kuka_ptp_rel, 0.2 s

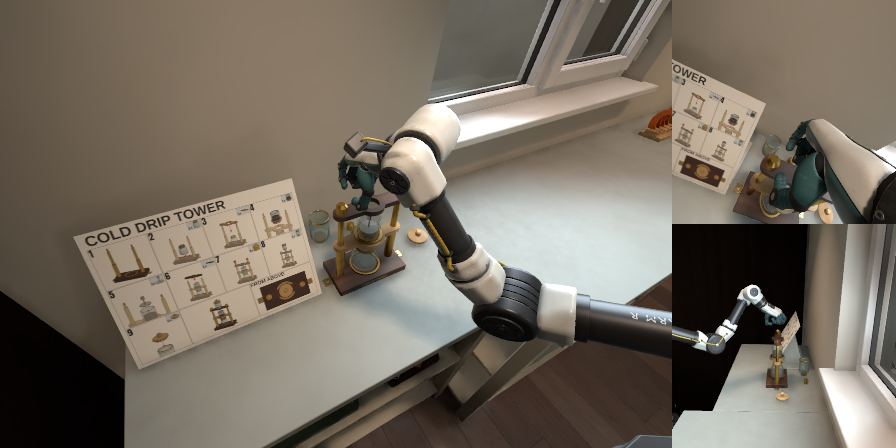R joints 64 16 85 -9 -103 40, 633 -401 281, 23 9 -97, 62 -78 7, 21, tips 16 22 106, 17 72 107, 6 44 74, -10 40 66, -21 39 60. Torso joints 260. Base. Camera 535 63 662, 19 -70 -69, -96 -27 1

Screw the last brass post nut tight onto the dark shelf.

PTP_REL {A1 -2.82, A2 0.92, A3 5.80, A4 0.99, A5 -0.05, A6 7.14}
